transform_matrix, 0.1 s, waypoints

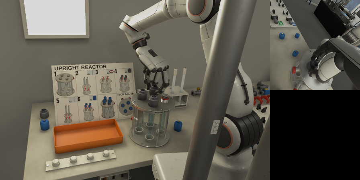R 496 124 227, 1 -1 -100, -71 -71 0, 32, tips 22 41 176, 34 94 178, 8 93 178, -14 58 82, -30 58 74. Base. Camera -405 374 642, 89 -16 -42, -15 -99 7
matrix: 0.709 -0.705 0.011 0.496 -0.705 -0.709 -0.006 0.124 0.012 -0.003 -1.000 0.227; gripper: 0.032; thumb: 0.022 0.041 0.176; index: 0.034 0.094 0.178; middle: 0.008 0.093 0.178; ring: -0.014 0.058 0.082; little: -0.030 0.058 0.074
base: 0.000 0.000 0.000

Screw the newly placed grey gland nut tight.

matrix: 0.111 -0.994 0.002 0.497 -0.994 -0.111 -0.004 0.122 0.005 -0.002 -1.000 0.226; gripper: 0.018; thumb: 0.024 0.070 0.167; index: 0.031 0.078 0.173; middle: 0.008 0.079 0.172; ring: -0.015 0.060 0.080; little: -0.030 0.059 0.072
